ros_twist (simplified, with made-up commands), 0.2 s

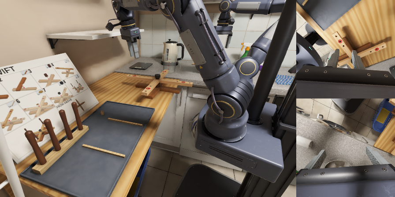R 240 -377 256, 0 0 -100, 72 70 0, 110. L 512 141 259, -6 -17 -98, 92 -38 1, 34. Base. Camera 30 700 401, 52 -72 -46, -81 -58 -1

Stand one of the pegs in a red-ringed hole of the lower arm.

right_twist: {linear: {x: 0.000, y: 0.000, z: 0.000}, angular: {x: 0.00, y: 0.00, z: 0.00}}
right_gripper: {position: 0.110}
left_twist: {linear: {x: -0.002, y: 0.232, z: 0.000}, angular: {x: -0.19, y: 0.05, z: 1.71}}
left_gripper: {position: 0.034}
cmd_vel: {linear: {x: 0.000, y: 0.000}, angular: {z: 0.00}}
